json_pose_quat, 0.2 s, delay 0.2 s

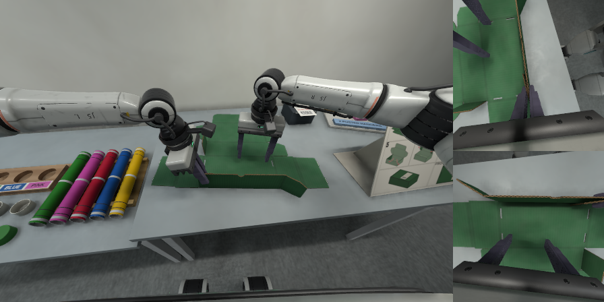R 506 -112 48, -1 2 -100, 19 98 2, 88. L 412 58 55, -1 -24 -97, -100 5 0, 7. Base. Camera 149 -2 466, 68 -2 -74, -3 -100 0
{"right": {"position": [0.506, -0.112, 0.048], "rotation": [0.005, -0.094, -0.995, -0.011], "gripper": 0.088}, "left": {"position": [0.412, 0.058, 0.055], "rotation": [0.089, 0.685, -0.718, 0.085], "gripper": 0.007}, "base": [0.000, 0.000, 0.000]}

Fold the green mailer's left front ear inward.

{"right": {"position": [0.470, -0.161, 0.094], "rotation": [0.024, -0.343, -0.938, -0.048], "gripper": 0.036}, "left": {"position": [0.412, 0.058, 0.054], "gripper": 0.004}}
